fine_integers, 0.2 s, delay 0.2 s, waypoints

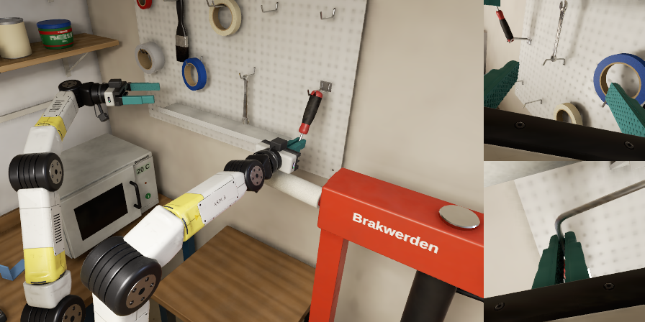R 700 -223 602, 100 -1 -10, 1 100 4, 5. L 625 285 664, 63 -78 0, 78 63 0, 110. Camera -159 -658 1100, 69 51 -51, 60 -80 0
69953,-22277,60239,415,16668,232,532,62458,28466,66423,6904,14555,-6979,10990

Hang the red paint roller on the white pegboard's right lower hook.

70743,-23384,59766,-335,16645,-106,0,62490,28433,66415,6898,14558,-6975,10990
